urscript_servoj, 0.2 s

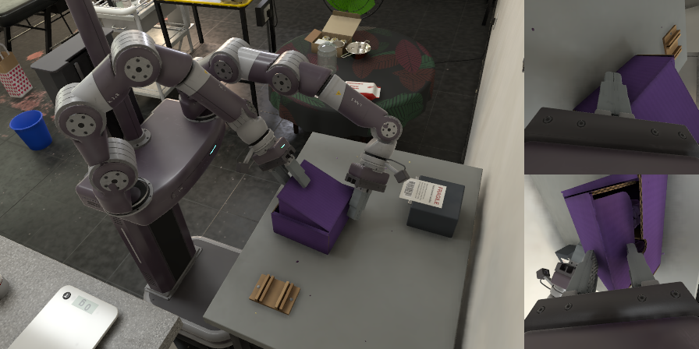R joints -44 -3 51 97 -78 30 28, 434 18 117, 64 -6 -77, -76 9 -64, 44. L joints -2 58 22 40 -137 -73 -57, 582 24 51, -12 -65 -75, -61 -55 57, 0. Torso joints 675. Base. Camera 726 -637 868, -36 61 -70, 90 42 -10
servoj([-0.7604, -0.0593, 0.8866, 1.6891, -1.3547, 0.5150, 0.4898]) # right
rq_move(136) # right
servoj([-0.0358, 1.0078, 0.3894, 0.7023, -2.3836, -1.2707, -0.9928]) # left
rq_move(255) # left
set_torso([0.675])
set_base([0.000, 0.000, 0.0000])

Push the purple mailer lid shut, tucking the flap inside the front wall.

servoj([-0.7070, 0.0814, 0.6494, 1.7752, -1.0290, 0.4432, 0.1526]) # right
rq_move(138) # right
servoj([-0.0237, 1.0284, 0.3676, 0.6817, -2.3859, -1.2937, -0.9836]) # left
rq_move(243) # left
